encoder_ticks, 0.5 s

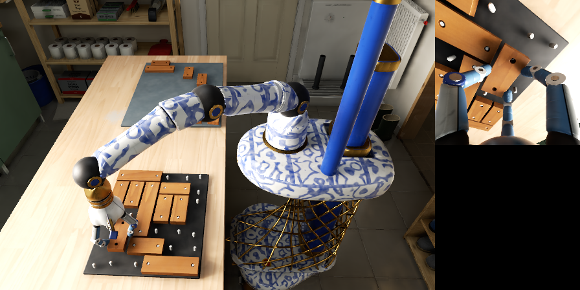R joints -35 64 1 43 -1 72 37, 583 367 44, 0 0 -100, 100 -2 0, 57, tips 0 -40 147, 29 18 146, -30 18 146. Torso joints 566. Base. Camera 271 837 822, 3 -73 -68, -100 -2 -1
1652,2780,2058,2541,2037,2871,2463,57,0,-40,147,29,18,146,-30,18,146,566,0,0,2048

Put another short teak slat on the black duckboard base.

1652,2787,2058,2540,2036,2864,2464,55,0,-39,147,30,17,146,-31,17,146,566,0,0,2048
